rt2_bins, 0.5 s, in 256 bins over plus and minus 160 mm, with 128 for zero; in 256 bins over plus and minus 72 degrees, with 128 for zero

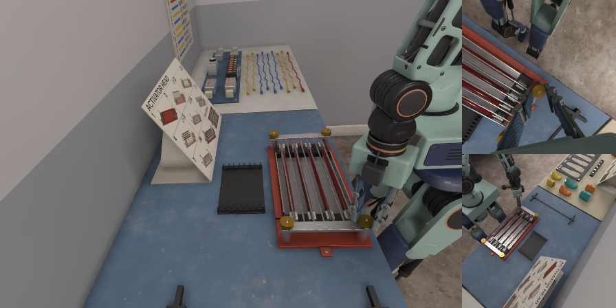R 209 229 83, -1 0 -100, -76 65 1, 29. Base. Camera 446 658 564, 8 -81 -57, -100 -4 -8

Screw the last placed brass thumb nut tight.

0 128 128 128 127 127 84 218 128 128 128
